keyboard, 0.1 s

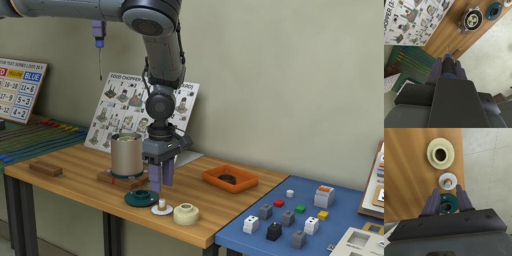R -70 435 1031, 0 100 0, -56 0 -83, 38. L -284 80 1375, 0 100 0, -9 0 -100, 30. Base. Camera 514, 0 27 96, 100 -1 0

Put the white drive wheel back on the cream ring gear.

R> d1 f9 L> x29
